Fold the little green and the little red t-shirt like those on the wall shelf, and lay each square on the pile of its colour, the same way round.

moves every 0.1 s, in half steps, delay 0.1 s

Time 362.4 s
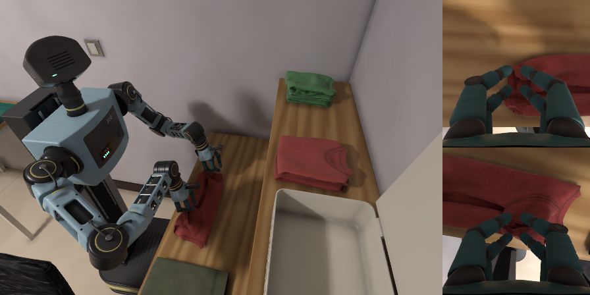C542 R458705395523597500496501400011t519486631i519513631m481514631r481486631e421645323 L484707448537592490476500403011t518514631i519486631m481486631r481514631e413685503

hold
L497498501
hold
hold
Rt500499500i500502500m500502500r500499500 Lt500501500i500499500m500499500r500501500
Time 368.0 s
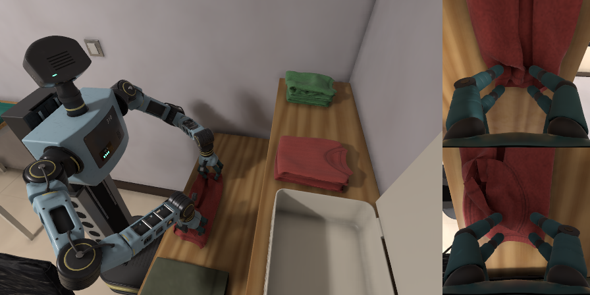C542 R463716376506598520597499476040t519472631i519528631m481528631r481471631e410641312 L478716444506600498403507524037t518527631i519473631m481473631r481527631e430673506

R497522503499500497500 L495524491502500505500
R497516503 L494518493
R497510503 L495512496501500503500
R497506503
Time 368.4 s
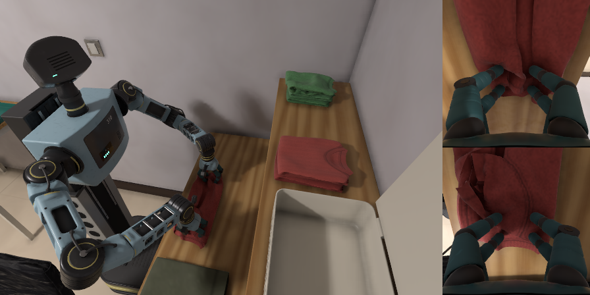C542 R463719377507598519597498475040t519472631i519528631m481529631r481471631e411641312 L478720443503600499403503524037t518527631i519473631m481473631r481527631e431674504

Rt500493500i500506500m500506500r500494500 L498504499t500506500i500494500m500494500r500506500
R500502500t500482500i500515500m500517500r500483500 L501502498t501521500i500480500m500480500r500521500
R504502500t500480499m500519500r500481500 L504502500t501527499i500474499m500474499r500527499
R507502499t500483498m500519499r500482499 L507502499t501524498i500476498m500475498r500525498
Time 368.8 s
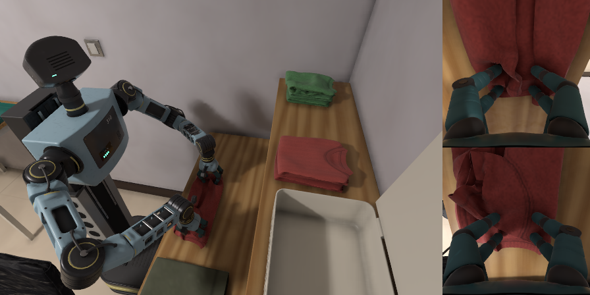C542 R463720377507598519597497475060t519461631i519537632m481536631r481463631e411641312 L478720442503600499403503524059t519538631i519463632m481463632r481536631e431674504

R507502499m500515499r500487499 L507502499t500516497i500483497m500482497r500518497
R505500498t500502501r500490499 L507500499t500508498i500490497r500511498
R504500500t500507502i500494500m500494501r500505501 L505498498t500491501i500512501m500513501r500487501
R504500500t500515501i500483499m500478500r500521500 L505498498t500474502i500534500m500535500r500464500
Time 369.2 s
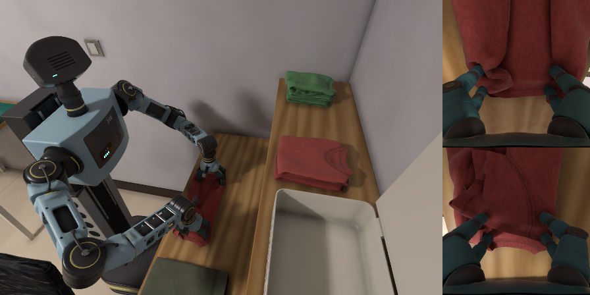C542 R464720377507598519597498476077t519450630i519543631m481550631r481452631e411642313 L479721442503600500403503524097t519558629i519444629m481443629r481556629e431674503

R507500499t500522498i500469494m500463495r500535495 L507498499t500464499i500550494m500550494r500449493
R507500499t500524496i500468491m500462491r500537491 L507500499t500470496i500542490m500542490r500457490
R507500499t500518497i500478494m500475494r500524494 L507500499t500478495i500526491m500526491r500474491
R505500498t500511498i500491498m500489498r500510498 L507500499t500488498i500508498m500508498r500492498
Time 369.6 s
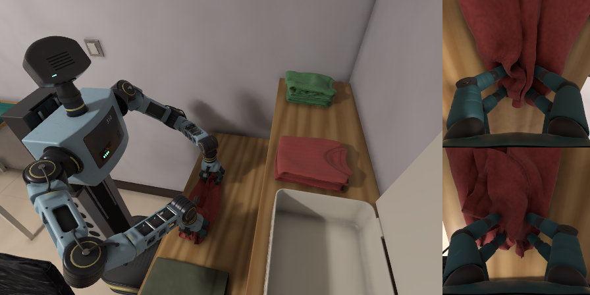C542 R466720376507598519597498476020t519476629i519513626m481515626r481486626e412642313 L481721442503600499403503524014t519521628i519491625m481490625r481510625e432674502

R503498499t500505500i500500502m500499502r500501502 L504498500t500496501i500497504m500501502r500499502
Rt500501502i500503504m500502503r500498503 L504498500t500500502i500494505m500499503r500501503
Rt500499502i500504504m500503503r500497503 L505498498t500501502i500494504m500498502r500502503
Rm500503502 L505500498m500498502r500502502
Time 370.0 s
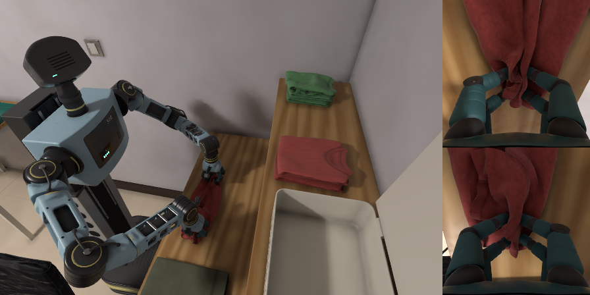C542 R466720376507598519597498476012t519482629i519510627m481512628r481488628e412642313 L482720442503600499403503524009t519515629i519490627m481488628r481511628e433674501

Ri500503502r500498502 L504500500i500497502m500498502r500502502
Rm500502501 Lt500501501i500497502m500498502
Rt500499501i500502501m500503502r500498501 Lm500498501r500502501
R500492500 L497492501
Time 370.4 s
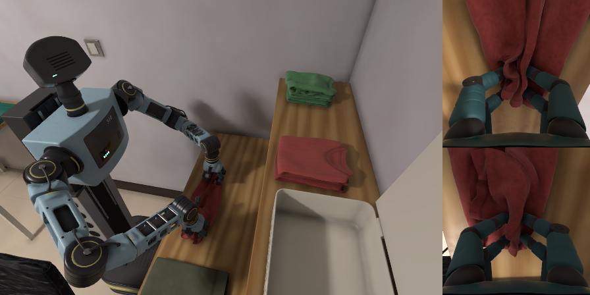C542 R467720376507598519597498476015t519482630i519513630m481514629r481486630e412642313 L482720441503600499403503524014t519516630i519486630m481486630r481513630e433673501

R500484500 L497484501499500497500
R500474500 L497472501498500495500
R497464501 L497464501497500492500i500499500m500499500
R497456501m500501500 L497456501497500492500
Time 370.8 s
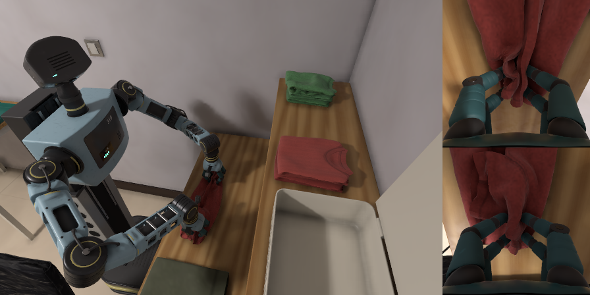C542 R467717376507598519597498476017t519481631i519514630m481516631r481485630e412640313 L482718441505600499403505524015t519517630i519485630m481485630r481514630e433673502

R497456501 L497456501499500493500
R497462501t500496500i500509501m500507500r500492501 L497462501499500493500e508488508
R497470501t500484500i500521501m500519500r500480501 L497472501
R497482501t500477500i500528500m500526500r500473500 L497482501500500496500r500501501
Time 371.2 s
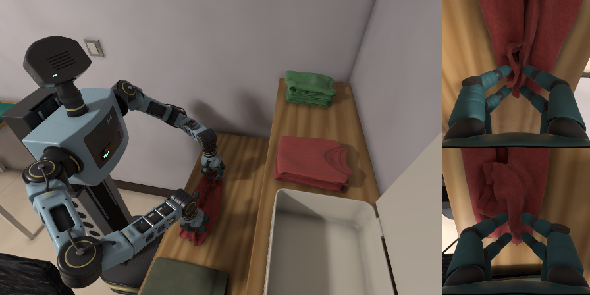C542 R467710376508598519597497475024t519478631i519518631m481519631r481481631e411638311 L482711441509600497403510524016t519517630i519484630m481484630r481514630e434671504

Ri500522500m500521500r500479500 Lt500506501i500493501m500493501r500508501
Rt500490500 Lt500518501i500481501m500481501r500520501
Lt500528500i500470500m500471500r500530500
Lt500523500i500475500m500475500r500526500
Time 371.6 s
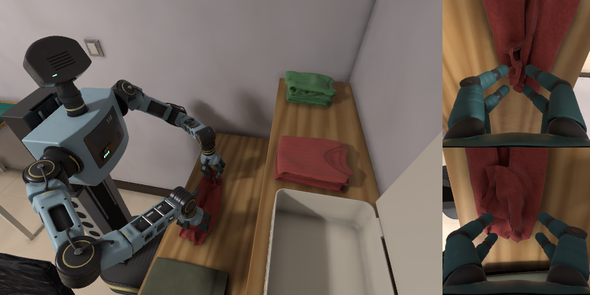C542 R467709376507598519597498476069t519457631i519542631m481542631r481458631e411637311 L482709441511599497404511524038t519528632i519474632m481474632r481526631e434671504

hold
Rr500499500
Rt500501500i500499500m500499500r500501500 Lt499500500i500501500m500500499r500500499
R500498500501502498500t500505500i500495500m500495500r500505500 L498498499497498501500t500496500i500504500m500504500r500496500
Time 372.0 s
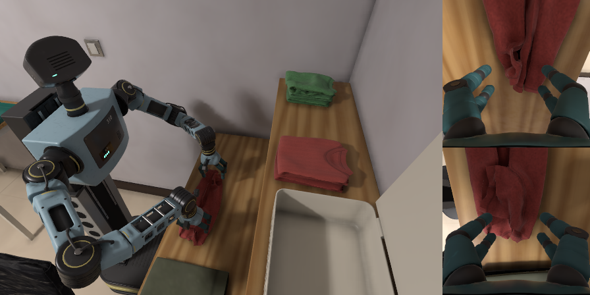C542 R467709376507598519597498476070t519457631i519543631m481543631r481457631e411637311 L482709441511599497404511524076t519546631i519454631m481454631r481546631e434671504

R500498500500504500500 L495498496r500495500
R500498500500506500500t500505500i500495500m500495500r500505500 L490496489492494503500t500496500i500504500m500505500r500495500
R502500501500510500500t500505500i500495500m500495500r500505500 L483494479489490504500t500496500i500505500m500505500r500495500
R504500500500514500500t500505500i500495500m500495500r500505500 L478490471484484506500t500496500m500505500r500495500
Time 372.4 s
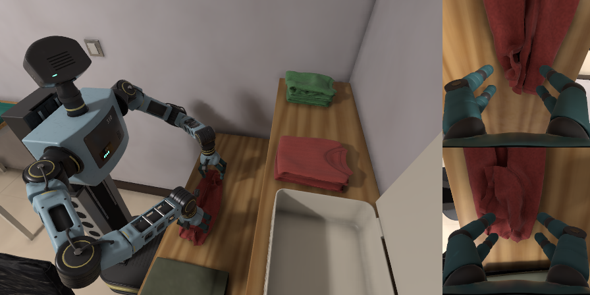C542 R467709376508598519596498472058t519463631i519538631m481538631r481463631e411637311 L481709440509599494403510521066t519541631i519459631m481459631r481541631e433672504

R504500500500518500500t500505500i500495500m500495500r500505500 L474488465480480506500t500496500i500505500m500505500r500495500
R504500500500522500500t500505500i500495500m500495500r500505500 L468486458475478507500t500496500i500505500m500505500r500495500
R504500500499526502500t500505500i500495500m500495500r500505500 L464486452473476508500t500495500i500505500m500505500r500495500
R507500499499530502500t500505500i500495500m500495500r500505500 L464486447471474507500t500495500i500505500m500505500r500495500
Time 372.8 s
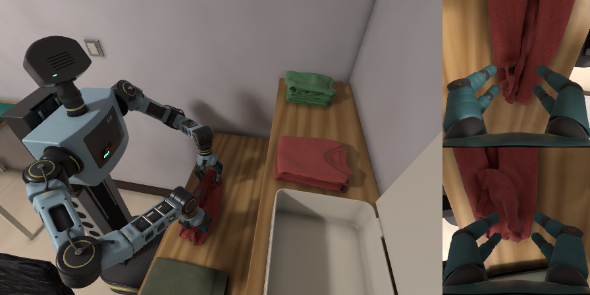C542 R468709376510598518592498461047t519469631i519532631m481532631r481468631e411638312 L476707432507598482401508508055t519536631i519465631m481465631r481535631e431675502

R510500498499534502500t500505500i500495500m500495500r500505500 L463486445471472507500t500495500i500505500m500505500r500495500
R510500498500536500500t500505500i500495500m500495500r500505500 L460486441469470506500t500495500i500505500m500505500r500495500
R509500500500538500500t500505500i500495500m500495500r500505500 L460486441469470506500t500495500i500505500m500505500r500495500
R510500498500540500500t500505500i500494500m500495500r500505500 L460488441470470504500t500494500i500505500m500505500r500495500
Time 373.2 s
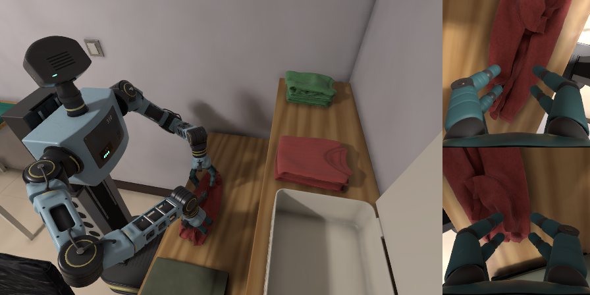C542 R470709375512598516582499443035t519475631i519527631m481527631r481474631e412638312 L470704422508594467401504489044t519530631i519470631m481470631r481530631e426680500

R510500498499544502500t500505500i500494500m500495500r500505500 L462488442471470502500t500494500i500506500m500505500r500495500
R512500497499546502500t500505500i500494500m500495500r500505500 L468490443474472500500t500494500i500506500m500505500r500495500
R512502497499546502500t500505500i500494500m500495500r500505500 L471492446477474499500t500494500i500506500m500505500r500495500
R511502496499546502500t500505500i500494500m500495500r500505500 L473496447478474495500t500494500i500506500m500506500r500495500
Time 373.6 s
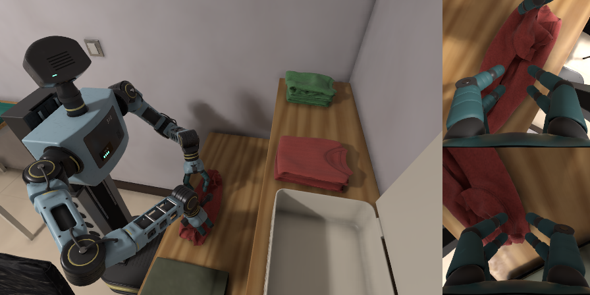C542 R472709375515598512565500424022t519482631i519520631m481521631r481479631e413639313 L465703412513588455404501473030t519522631i519476631m481476631r481524631e419684496

R511502496499546502500t500505500i500494500m500495500r500505500 L477498448481474494500t500494500i500506500m500505500r500495500
R509502495499546502500t500505500i500494500m500495500r500505500 L477500447482474490500t500494500i500506500m500505500r500495500
R509502495499546502500t500505500i500494500m500495500r500505500 L477502447481474489500t500494500i500506500m500505500r500495500
R509502493499546502500t500505500i500494500m500495500r500505500 L476504444481472488500t500494500i500506500m500505500r500495500
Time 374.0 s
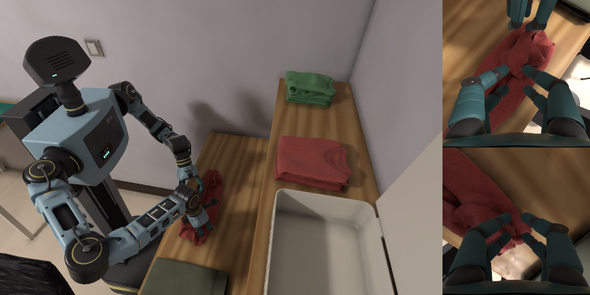C542 R474710373516598508542500409009t519488631i519513631m481515631r481485631e414640315 L462703403525582448409501458015t519515631i519483631m481482631r481518631e413688492

R509502495500544500500t500505500i500494500m500495500r500505500 L475506441480470487500t500494500i500506500m500505500r500495500
R508502497500542500500t500505500i500494500m500495500r500505500 L475508441480470485500t500494500i500506500m500505500r500495500
R506502496499540502500t500505500i500494500m500495500r500505500 L475510441480470485500t500494500i500506500m500505500r500495500e452516466
R506502496499536502500t500506500i500494500m500495500r500505500 L476510444482470486500t500495500i500506500m500505500r500495500e452514464
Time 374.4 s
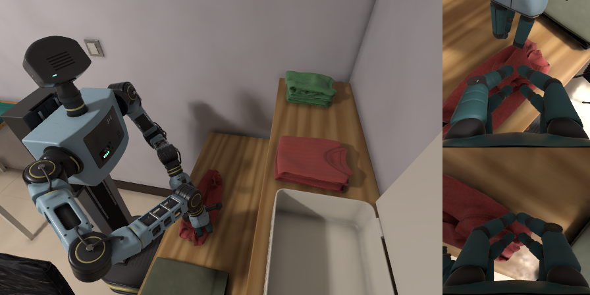C542 R476710372516599504518501402000t519493632i519507632m481510631r481491631e415641316 L459704393540574445418502443001t519508632i519490631m481487631r481513631e405691487

R506502496499532502500t500506500i500493500m500495500r500505500 L478512445481470488500i500506500m500506500r500495500e451512461
R503504497500530500500t500506499i500493499m500495500r500505500 L479514447483472488500m500505500r500495500e451510461
R503504497498526499500t500502499i500497498m500499500r500501500 L479514452484474487500t500498499i500504499m500505500r500495500
R503504497498522499500t500501498m500498499r500502499 L480516456488478488500t500496498i500506498m500503499r500497499
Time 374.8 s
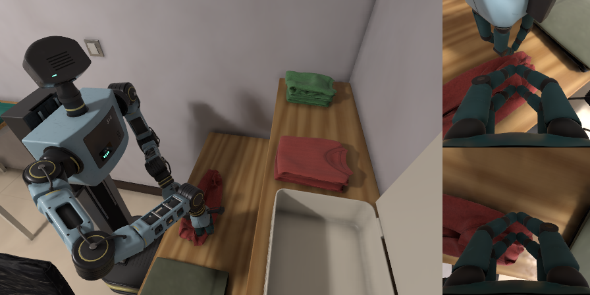C542 R477711371516599501500501400000t519495633i519507634m481507632r481493632e416641317 L456706383554565447429501430000t519506632i519493632m481493632r481507631e397693480

R503502499499518502500e507496505 L483516464489480491500t500495498i500507497m500504498r500496498
R503502499500514500500i500496498r500503499 L487516470491486492500r500497498
R502502501500510500500t500504498i500494497m500495498r500505498 L488516477493490495500i500508497m500504498r500496498
R499502502500506500500i500493497m500494498r500506498 L491512485495494496500
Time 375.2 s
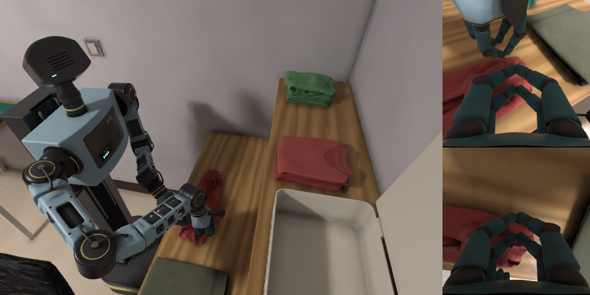C542 R478712371516599499491500400000t519494632i519507632m481507632r481493632e417641318 L454708378561560448435500424000t519505632i519493632m481494631r481507631e392693476

Lt500496498i500507497
Ri500494497
Li500506497
Rm500495498 Lm500504498
Rt500503498 Lt500496498
Ri500495497 Lt500497498i500506497
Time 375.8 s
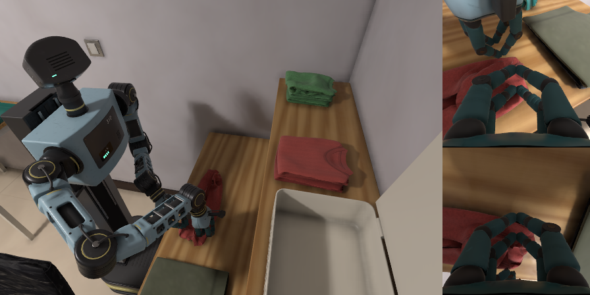C542 R478712371515599499489501401000t519494631i519507631m481507632r481494632e417641318 L453710377563558449437500422000t519506631i519494632m481494631r481507631e391693474

Ri500494497r500506497
Rm500494497 L500500504
R498498504
Li500505497
Lt500497498
Rm500495497
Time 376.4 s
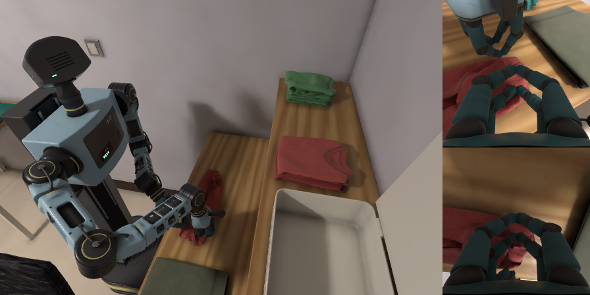C542 R478712371516599499489501401000t519494631i519506631m481507631r481494631e417641318 L453710377563558449437500422000t519506631i519494631m481494631r481507631e391693475

hold
Ri500495497r500505497
R499500502m500495498 L499500502t500498499
R499504502t500502499 L500508500i500504498
R497512501i500495498 L499516497
R497520501 L499522497m500503498r500497498
R497524501 L501526498
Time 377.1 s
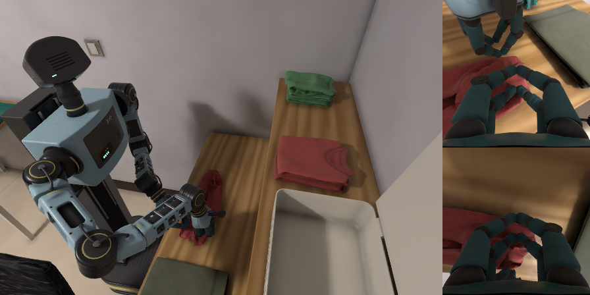C542 R478713371515599499489501401000t519494631i519507631m481507631r481494631e417642318 L454711377563558449437500422000t519506631i519494631m481494631r481507631e390693474

R497526503r500504498 L501528498t500496499i500505498
R497526503 L501526498t500485493i500520489m500518490r500482490
R497522503m500496498 L501520498t500477486i500532477m500531479r500470479
R497516501 L500514500t500474483i500537471m500534474r500466474
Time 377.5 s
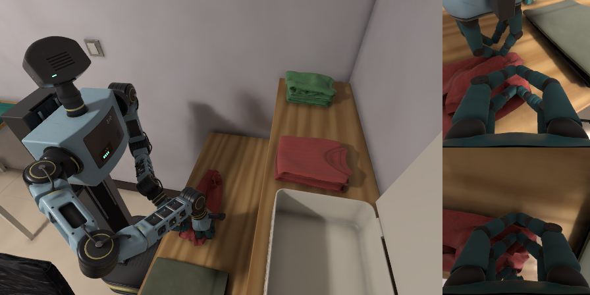C542 R477718371515599499489501401000t519494631i519507631m481507631r481494631e417644319 L454716376563558449437500422000t519504630i519494631m481495630r481506630e390693474

R497508501t500511496i500484494m500488494r500513494
Rt500521489i500470482m500474483r500526483 L499504502i500537471m500533474
R500502500t500529482i500460469m500464472r500536471 Lt500475484
R504500500r500536472 L497500503
